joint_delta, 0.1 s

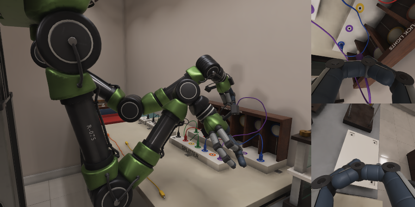R joints 0 6 135 148 103 -58, 445 -391 176, -9 -82 -57, -90 -18 40, 0, tips 0 -11 146, 12 -22 97, -12 25 146. L joints -32 49 76 142 74 57, 757 -106 231, 44 -16 -88, 83 44 33, 0, tips 0 8 144, 12 21 97, -12 -12 143. Torso joints 552. Base. Camera 22 -710 419, 48 85 -19, 87 -49 0

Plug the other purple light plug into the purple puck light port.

R500500500500500500501t500500500i500500500m500500500 L504473419501366631500t500483491i500500500m500523487 B500500500
